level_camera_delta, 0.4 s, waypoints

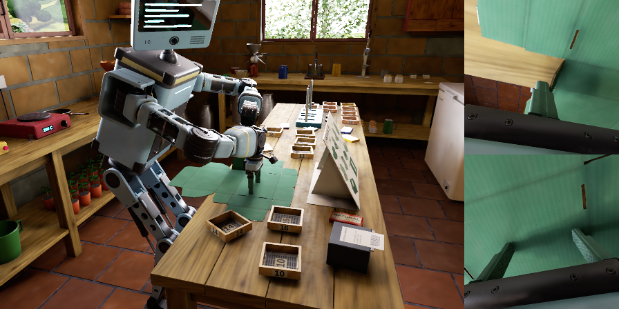R 83 631 1246, 0 100 0, -31 0 -95, 100. L 37 575 1467, -16 99 5, -28 1 -96, 0. Base. Camera 1406, -1 37 93, 100 2 0

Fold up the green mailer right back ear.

R499505499501500500500 L481532444494501483500 B500500500
